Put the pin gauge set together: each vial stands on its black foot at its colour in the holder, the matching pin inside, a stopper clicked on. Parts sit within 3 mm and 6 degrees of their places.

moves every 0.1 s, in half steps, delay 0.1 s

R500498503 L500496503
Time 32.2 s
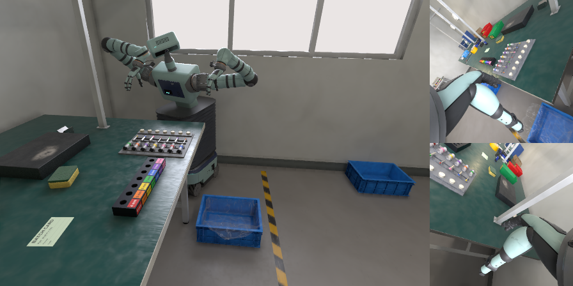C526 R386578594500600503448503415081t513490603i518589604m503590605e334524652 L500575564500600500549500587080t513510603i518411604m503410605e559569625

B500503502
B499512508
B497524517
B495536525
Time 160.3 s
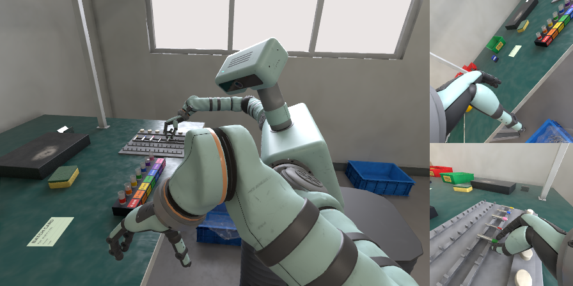C526 R448618508494577436400500509001t512529605i513550605m506536562e548586539 L479575310500600500598500480080t513510603i518411604m503410605e556569272

Rt500502499i500499500m500500501
Rt500505499i500496500m500500499
Rt501507498i501494498m500500497
Ri501493498m500500497
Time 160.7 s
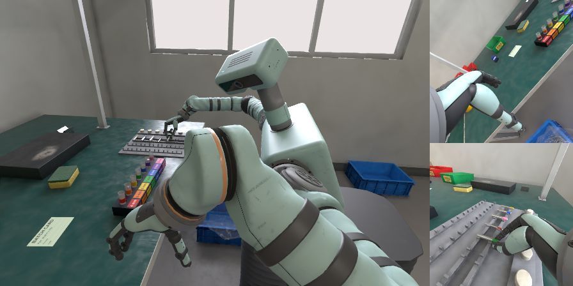C526 R448618508494577436400500509000t513531604i513549605m506536562e548586539 L479575310500600500598500480080t513510603i518411604m503410605e556569272

Rt501507498i501493498m500500497
Rm500500497
hold
R502488499m500500497
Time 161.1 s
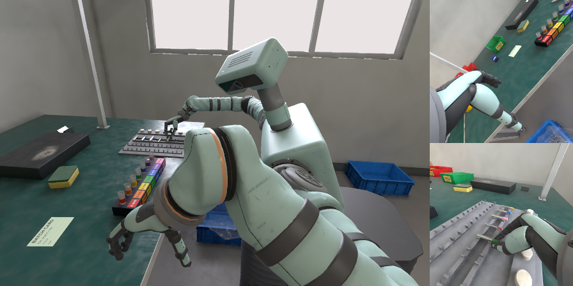C526 R448618508494577436400500509000t513532604i513547605m506537558e548586539 L479575310500600500598500480080t513510603i518411604m503410605e556569272

R503472498t500506498i501495498
R503450480508496504500t500505498i501496498m500500498
R499426451520488513500t500504499m500501499
R495420424531480522500t501505498i501495498
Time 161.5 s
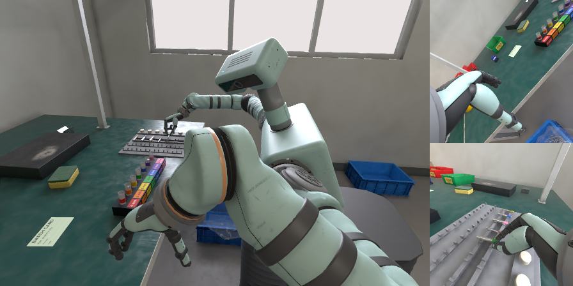C526 R448612506494578438400499507000t513532604i514548605m506537555e547583539 L479575310500600500598500480080t513510603i518411604m503410605e556569272

R495430406539474526500t501507498i501493498
R495444399542472526500m500500499
R495452396542472526500
R495460396540472527500m500500498
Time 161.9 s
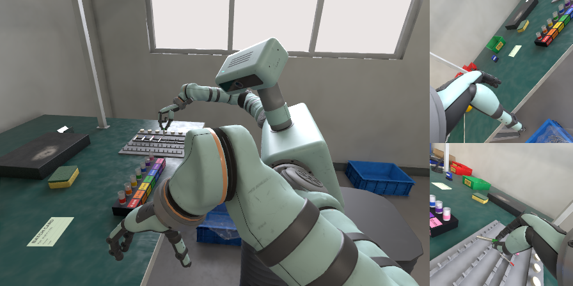C526 R446598488489591461403482487000t513532604i514548605m506538555e540578537 L479575310500600500598500480080t513510603i518411604m503410605e556569272

R495464396540472527500
R497468395542472526500
R498472397543472528500
R496476398541472529500
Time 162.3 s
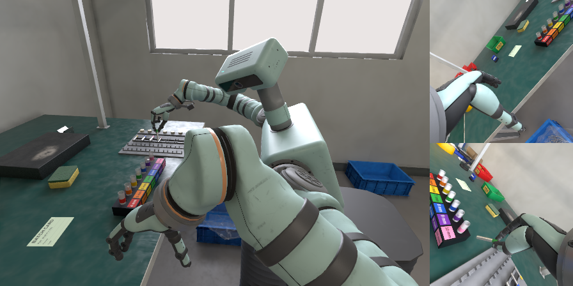C526 R444591466475596488413473459000t513532604i514547605m506538553e524578531 L479575310500600500598500480080t513510603i518411604m503410605e556569272

R496480398540472527500
R498486397542472526500
R498490400542472526500
R498494400540472527500
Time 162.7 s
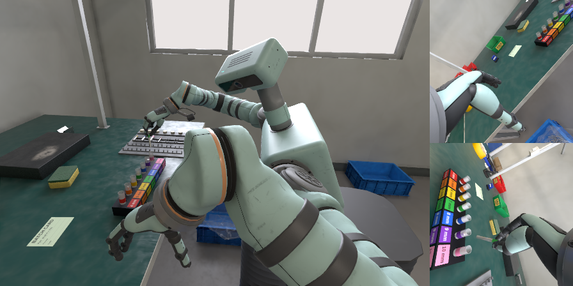C526 R442587444456589512430474433000t513532604i514547605m506538553e506577518 L479575310500600500598500480080t513510603i518411604m503410605e556569272

R499500401540472527500
R499510411538476524500
R498522427533480521500
R500528450521486514500
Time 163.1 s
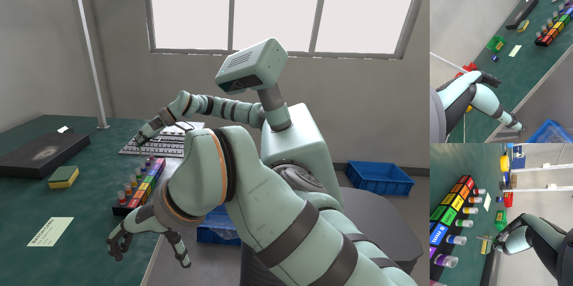C526 R440587422436572527450487415000t513532604i514547605m506538553e493575501 L479575310500600500598500480080t513510603i518411604m503410605e556569272

R502524479509492508500
R503514498
R504504502
hold
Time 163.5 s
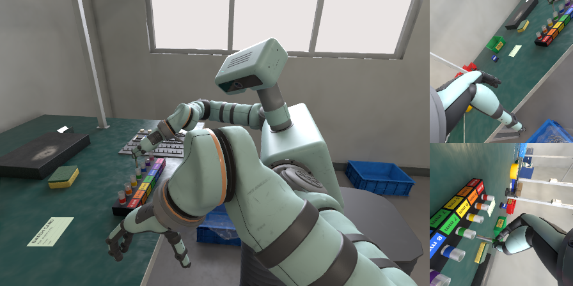C526 R439592416429564529456493410000t513532604i514547605m506538553e490578495 L479575310500600500598500480080t513510603i518411604m503410605e556569272

hold
hold
hold
hold
R502496503
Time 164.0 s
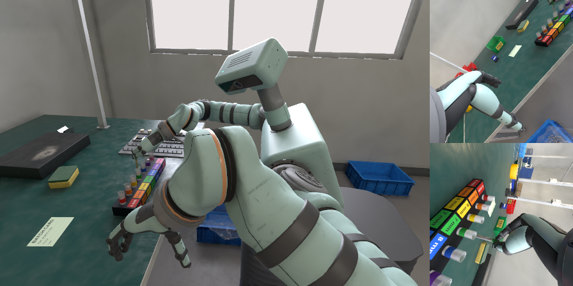C526 R439593416429565529456493410000t513532604i514547605m506538553e490579495 L479575310500600500598500480080t513510603i518411604m503410605e556569272

hold
R502496503t502506498
hold
hold
R503500500497500500500
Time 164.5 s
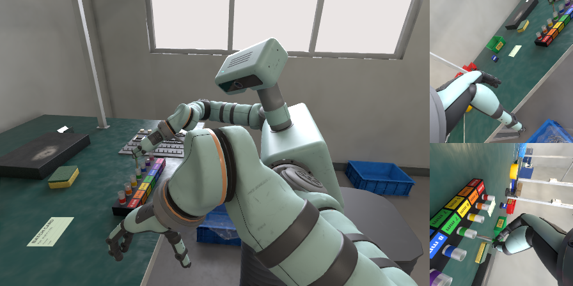C526 R439593416430565529456493410000t513532604i514547605m506538553e490579495 L479575310500600500598500480080t513510603i518411604m503410605e556569272

R504506502496500501500
R504520502
R501534502
R501540502
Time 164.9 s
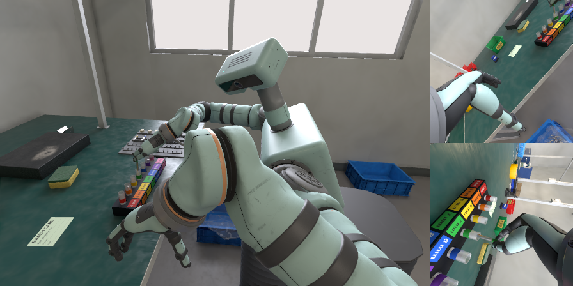C526 R439596416429565528456491410000t513532604i514547605m506538553e491581496 L479575310500600500598500480080t513510603i518411604m503410605e556569272

R503534500
R503520500
R503508500
R504502502
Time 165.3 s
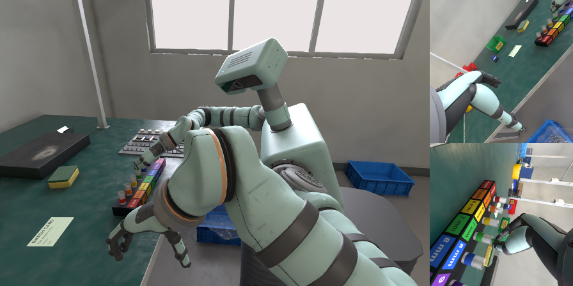C526 R439603416429565528456491410000t513532604i514547605m506538553e491586496 L479575310500600500598500480080t513510603i518411604m503410605e556569272

hold
hold
hold
Rt500503499i500496499
Rt500499500i500499500
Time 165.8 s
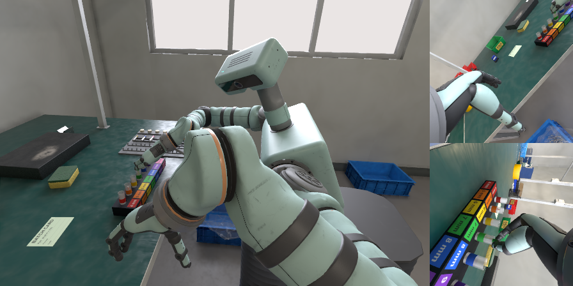C526 R439604416429565528456491410000t513532604i514547605m506538553e491587496 L479575310500600500598500480080t513510603i518411604m503410605e556569272

Ri500501500
Rt500499500i500502500
Rt500498500i500503500
Rt500497500i500503500
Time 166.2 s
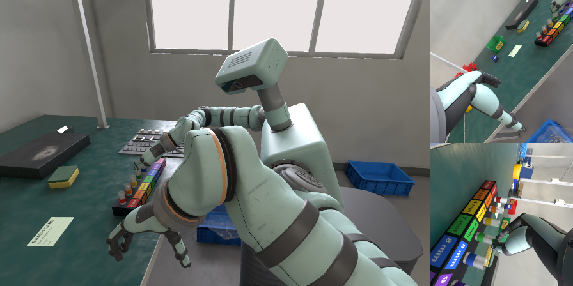C526 R439604416429565528456491410000t513530604i514549605m506538553e491587496 L479575310500600500598500480080t513510603i518411604m503410605e556569272

Rt500496500i500503500m500500501
Rm500499504
Rt500497500i499502500
Rm500499506
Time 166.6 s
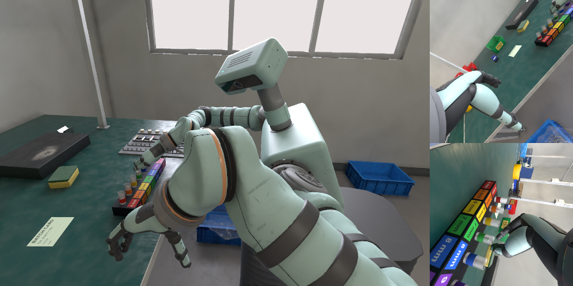C526 R439604416429565528456491410005t513527604i514552605m506537555e491587496 L479575310500600500598500480080t513510603i518411604m503410605e556569272

hold
hold
Rm499501503
Rm499500502
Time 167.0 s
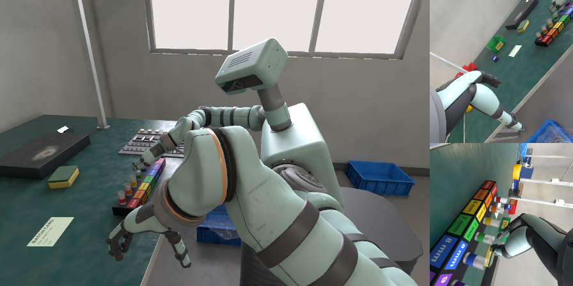C526 R439604416429565528456491410007t513525604i513553605m506536560e491587496 L479575310500600500598500480080t513510603i518411604m503410605e556569272

R501488502499500498500
R502472506496502498500m500500501
R501462522487508492500m500500501
R500462547471518481500
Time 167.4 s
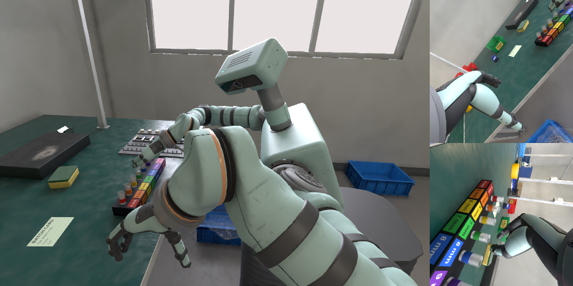C526 R439600417431567527455489411007t513525604i513553605m505536561e491585497 L479575310500600500598500480080t513510603i518411604m503410605e556569272

R497468567461526474500
R498480574458528474500
R498490574458528474500
R498498574458528474500
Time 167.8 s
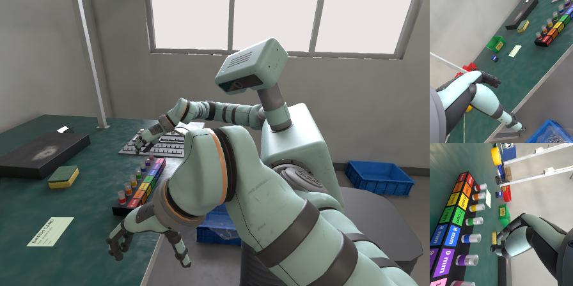C526 R439596431449585516436476427007t513525604i513553605m505536562e497583507 L479575310500600500598500480080t513510603i518411604m503410605e556569272

R497502577458528474500
R497504577457528472500
R499508578457528472500
R500512580458528474500
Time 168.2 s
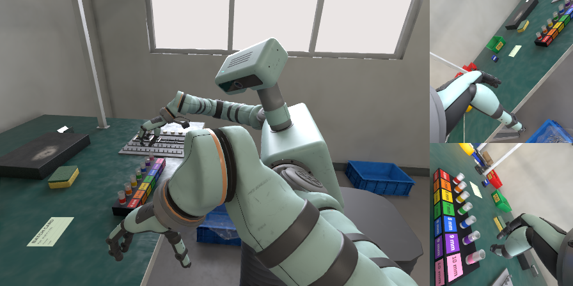C526 R439597447469595494417470452007t513525604i513553605m505536562e508585519 L479575310500600500598500480080t513510603i518411604m503410605e556569272

R498514581458528474500
R499518583458528474500
R500522584458528474500
R500526587458526474500
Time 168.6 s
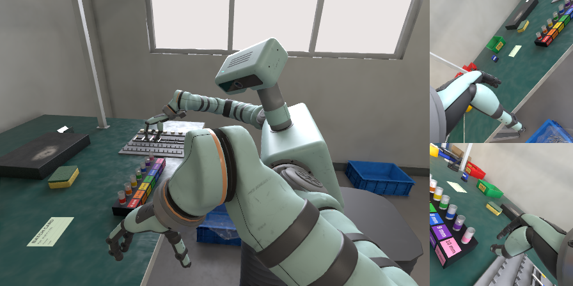C526 R439601464484593468405477480007t513525604i513553605m505536562e521587528 L479575310500600500598500480080t513510603i518411604m503410605e556569272

R500534594458526474500
R502542600460528473500
R505546594466524478500
R505544574479514486500
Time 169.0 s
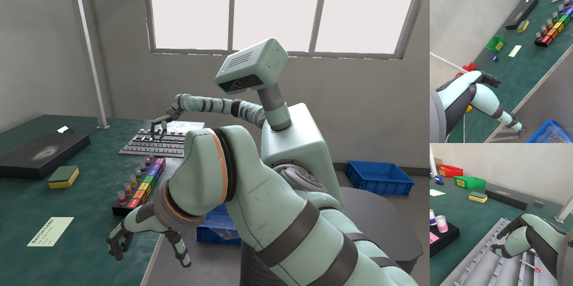C526 R440609484493581442400495505007t513525604i513553605m505536562e533589534 L479575310500600500598500480080t513510603i518411604m503410605e556569272

R504536549490508493500
R503524528
R502512513
R503506510
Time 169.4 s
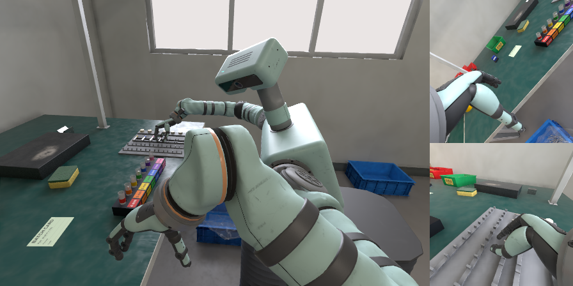C526 R440617493493576436401500510007t513525604i513553605m505536562e538592536 L479575310500600500598500480080t513510603i518411604m503410605e556569272

R504502509
R503498508
R502498506
hold
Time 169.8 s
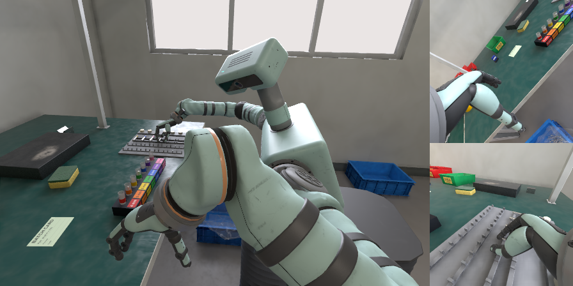C526 R441617495493577436401500510007t513525604i513553605m505536562e539592536 L479575310500600500598500480080t513510603i518411604m503410605e556569272

R503490500
R503478500
R499470518
R491468552
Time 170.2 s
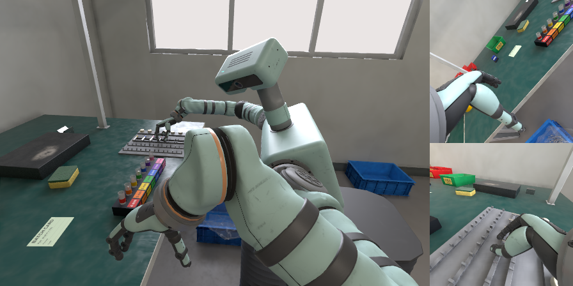C526 R441615496493577436401500510007t513525604i513553605m505536562e539591536 L479575310500600500598500480080t513510603i518411604m503410605e556569272

R490476570
R494488562
R498492544500500500500
R500494527
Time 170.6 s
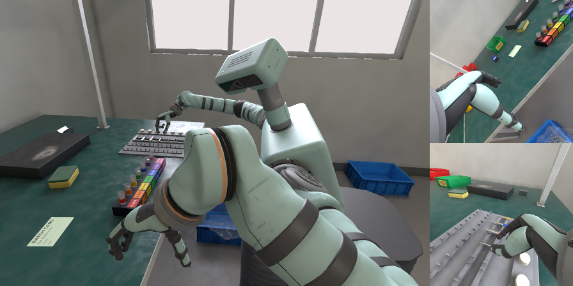C526 R439611509493577436401500510007t513525604i513553605m505536562e538590536 L479575310500600500598500480080t513510603i518411604m503410605e556569272

R502498513
R504498505
hold
hold
hold
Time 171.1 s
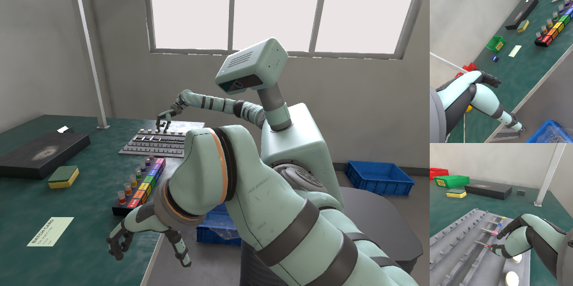C526 R439611512493577436401500510007t513525604i513553605m505536562e538590536 L479575310500600500598500480080t513510603i518411604m503410605e556569272

hold
hold
R502498499
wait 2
R502496499
hold
R503498498
R501510492
R499520486500498500500
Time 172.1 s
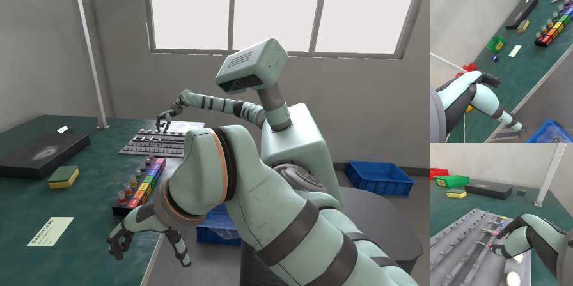C526 R439611511493577436401500510007t513525604i513553605m505536562e538590536 L479575310500600500598500480080t513510603i518411604m503410605e556569272

R499524486
R500520490
R502514496
R503508498
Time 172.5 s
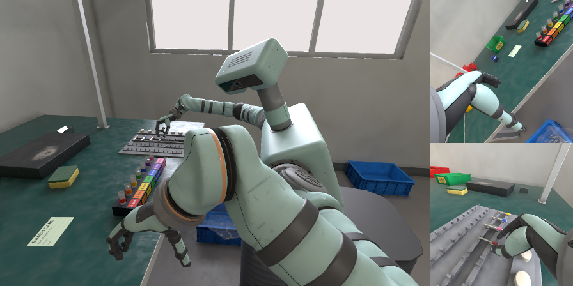C526 R438617509494577436400500509007t513525604i513553605m505536562e537593535 L479575310500600500598500480080t513510603i518411604m503410605e556569272

hold
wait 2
Rt500505500i501495500
R501498502
Ri501495500
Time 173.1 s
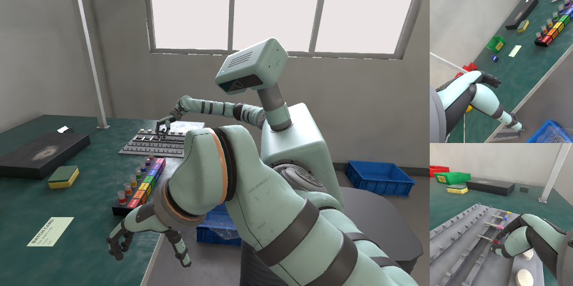C526 R438618509494577436400500509006t513526604i513553605m505536562e537594535 L479575310500600500598500480080t513510603i518411604m503410605e556569272

Rt500503500
Rt500503499i500496499m500500499
Rt500501500i500498500m500501500
Rt500502499i500498499
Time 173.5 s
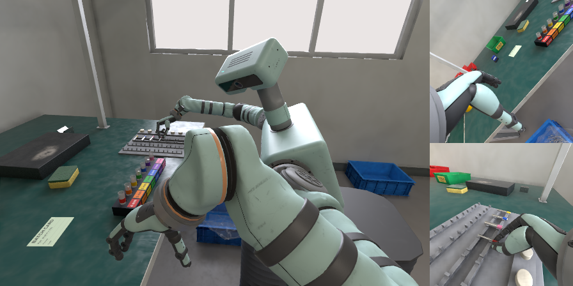C526 R438618509494577436400500509000t513531604i514547605m505536562e537594535 L479575310500600500598500480080t513510603i518411604m503410605e556569272

Rt500503499i501497499m500500499
Rm500500497
hold
Rm500500497
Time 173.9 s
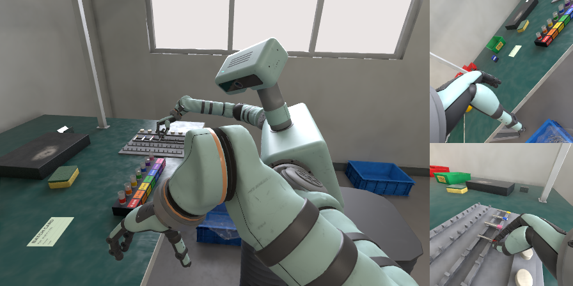C526 R438618509494577436400500509000t513532604i514546605m505537561e537594535 L479575310500600500598500480080t513510603i518411604m503410605e556569272

hold
hold
hold
R502488499
R503472498
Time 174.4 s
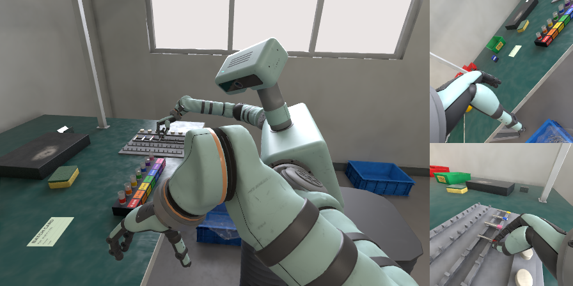C526 R438618509494577436400500509000t513532604i514546605m505537558e537594535 L479575310500600500598500480080t513510603i518411604m503410605e556569272

R503448480505494504500
R501424452514486512500
R501416422523480520500
R504424398529474526500
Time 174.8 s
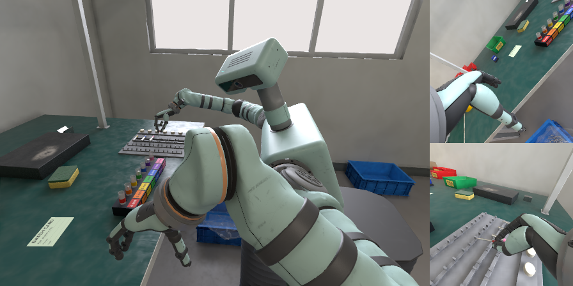C526 R438606502494581442400494502000t513532604i514546605m505537558e536590535 L479575310500600500598500480080t513510603i518411604m503410605e556569272

R502438386531472529500
R502448379533470531500
R504454375534468529500
R504460375535466531500
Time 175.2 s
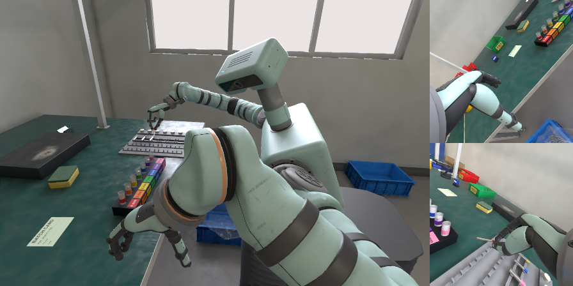C526 R438593473484592465407474473000t513532604i514546605m505537558e525585531 L479575310500600500598500480080t513510603i518411604m503410605e556569272

R503464373534466532500
R504468372534468532500
R506474374537468533500
R507478375537468533500
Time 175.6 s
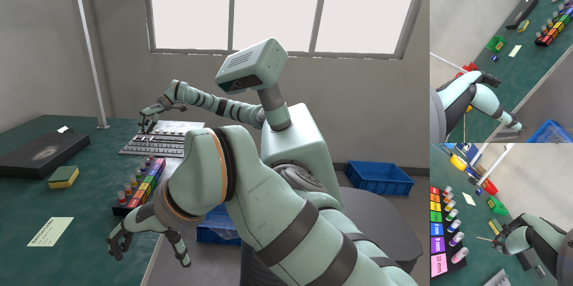C526 R437587449470594483423466446000t513532604i514546605m505537558e513584523 L479575310500600500598500480080t513510603i518411604m503410605e556569272

R505480376535468531500
R505484376534466532500
R507490375534466532500
R505496376535468531500
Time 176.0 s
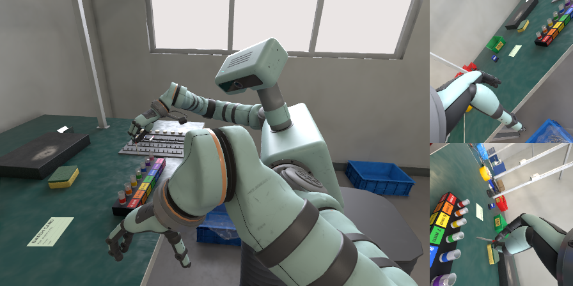C526 R437583422451587499448469420000t513532604i514546605m505537558e497581507 L479575310500600500598500480080t513510603i518411604m503410605e556569272

R504502378535468531500
R505510379534468532500
R506524394531470529500
R503536418524476522500t501502500i499498500m500500499
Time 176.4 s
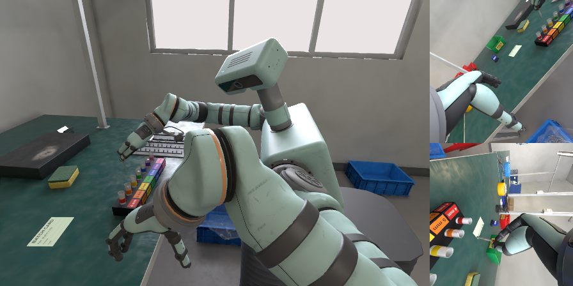C526 R436585395431572507475485404000t513532604i514546605m505537558e486578485 L479575310500600500598500480080t513510603i518411604m503410605e556569272

R503538450514486515500
R503530480505494506500
R503516498t501503499i500497499
Ri501496499
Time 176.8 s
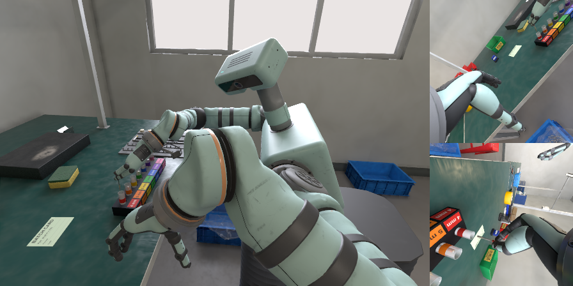C526 R436592385424565507485493401000t514532604i514546605m505537557e484582475 L479575310500600500598500480080t513510603i518411604m503410605e556569272

hold
hold
hold
hold
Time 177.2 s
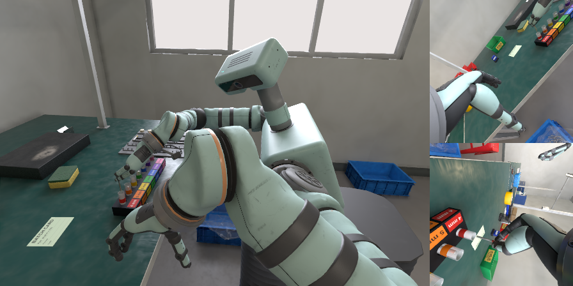C526 R436593385424565507485493401000t514532604i514545605m505537557e484582475 L479575310500600500598500480080t513510603i518411604m503410605e556569272

R501498504
hold
R502496503
hold
hold
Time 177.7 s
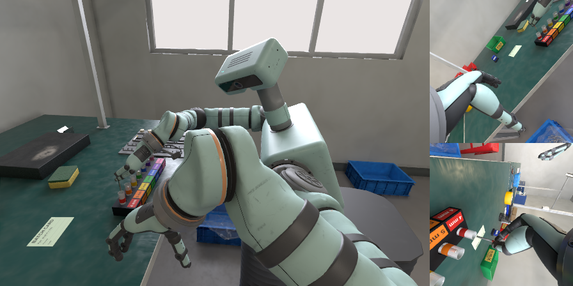C526 R436593385424565507485493401000t514532604i514545605m505537557e484582475 L479575310500600500598500480080t513510603i518411604m503410605e556569272

R501500502
R501504502499500498500
R501520502
R501536502
R504538502
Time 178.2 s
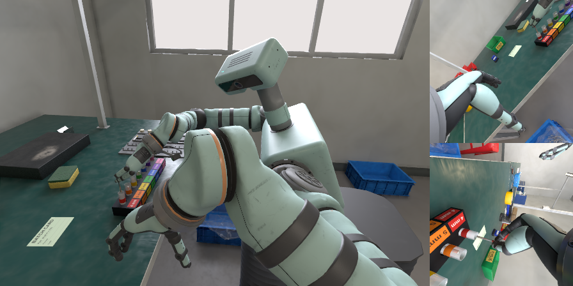C526 R436595385425566507485492401000t514532604i514545605m505537557e484584475 L479575310500600500598500480080t513510603i518411604m503410605e556569272

R504534502
R503522500
R503508500
R503500500
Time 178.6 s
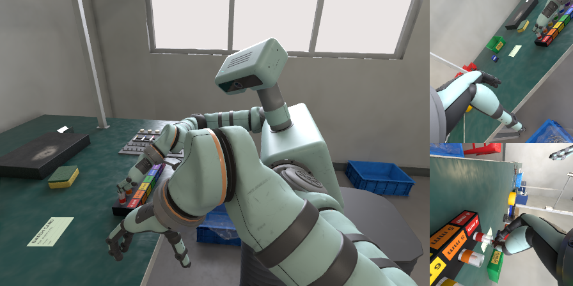C526 R436603386425566506485492401000t514532604i514545605m505537557e485589476 L479575310500600500598500480080t513510603i518411604m503410605e556569272

hold
hold
hold
Rt500502500i500498500
Rt501500500i500499500
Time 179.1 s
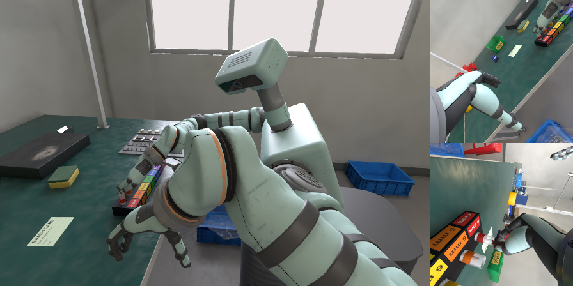C526 R436604385425566506485492401000t514532604i514545605m505537557e485589476 L479575310500600500598500480080t513510603i518411604m503410605e556569272

Rt500499500i500501500
Rt500498500i500502500
Rt500498500i500503500
Rt500497500i500503500
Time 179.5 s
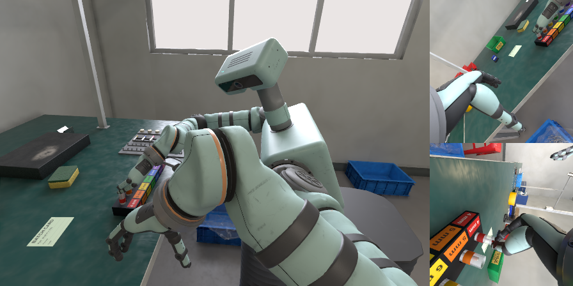C526 R436604385425566506485492401000t514531604i514546606m505537557e485589476 L479575310500600500598500480080t513510603i518411604m503410605e556569272

Rt499493500i499508499m500500502
Rt499495500m500499503
Rt499496500i499506500m500499503
Rm500500503
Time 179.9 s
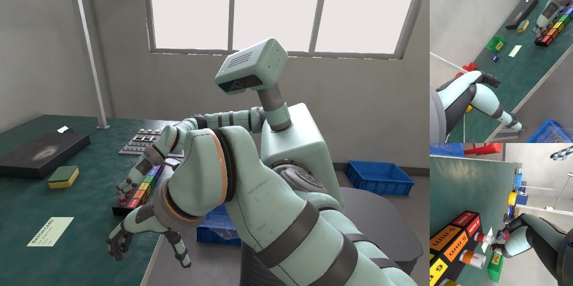C526 R436603385425566506485492401007t513525604i513553605m505536559e485589476 L479575310500600500598500480080t513510603i518411604m503410605e556569272

hold
hold
Rm500500501
hold
